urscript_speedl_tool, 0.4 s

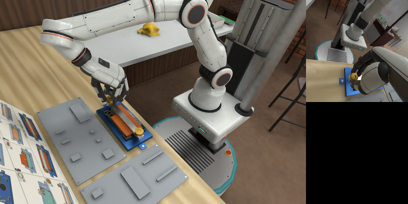R -96 546 607, 3 100 0, 99 -3 15, 20, tips 21 43 177, 35 84 179, 9 84 178, -14 61 79, -31 60 72. Base. Camera 616, 8 67 74, 99 -12 0

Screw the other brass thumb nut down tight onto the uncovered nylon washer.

speedl(in_tool([0.001, 0.002, 0.000, 0.01, 0.02, -0.58]), a=5)
rq_move(214)
set_thumb([-0.009, -0.051, 0.013])
set_index([0.007, 0.035, 0.011])
set_middle([0.001, 0.022, 0.008])
set_ring([0.000, 0.000, 0.000])
set_little([0.000, 0.000, 0.000])
set_base([0.000, 0.000, 0.000])
